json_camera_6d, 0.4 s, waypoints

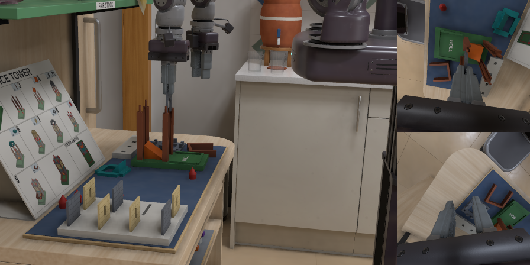R 6 -172 1728, -3 97 25, 63 21 -75, 32. L -75 -109 1489, -2 97 24, -99 -6 14, 3. Base. Camera 467, 2 -97 -25
{"right": {"position": [0.006, -0.172, 1.728], "rotation": [0.777, -0.133, 0.616, 0.629, 0.213, -0.747], "gripper": 0.032}, "left": {"position": [-0.075, -0.109, 1.489], "rotation": [-0.148, 0.237, -0.960, -0.989, -0.059, 0.138], "gripper": 0.003}, "base": [0.000, 0.000, 0.000]}

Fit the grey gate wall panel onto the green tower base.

{"right": {"position": [0.006, -0.172, 1.728], "rotation": [0.777, -0.133, 0.616, 0.629, 0.213, -0.747], "gripper": 0.032}, "left": {"position": [-0.078, -0.057, 1.502], "rotation": [-0.148, 0.237, -0.960, -0.989, -0.060, 0.137], "gripper": 0.000}, "base": [0.000, 0.000, 0.000]}
